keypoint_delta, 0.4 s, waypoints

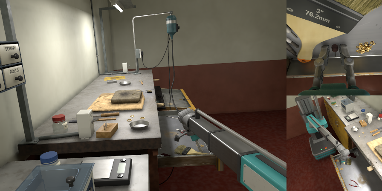R 261 591 1169, 35 94 -1, 5 0 100, 18. Camera 605, -2 24 97, 100 6 0

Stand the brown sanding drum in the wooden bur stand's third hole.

R500501501500500510499500490
